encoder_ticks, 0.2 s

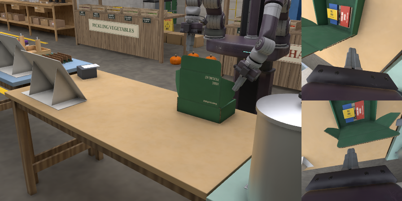R joints -16 39 -17 100 0 47 15, 526 -57 346, 17 5 -98, -1 100 5, 0. L joints 13 39 19 87 43 42 -46, 512 192 199, 12 -44 -89, 0 90 -44, 0. Torso joints 786. Base. Camera 1780 775 662, -71 -61 -36, -65 76 0
1869,2497,1859,3186,2051,2578,2221,0,2201,2497,2268,3041,2539,2521,1520,0,786,0,0,2048

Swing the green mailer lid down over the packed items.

1869,2499,1860,3184,2050,2580,2221,0,2200,2497,2268,3041,2538,2521,1520,0,786,0,0,2048
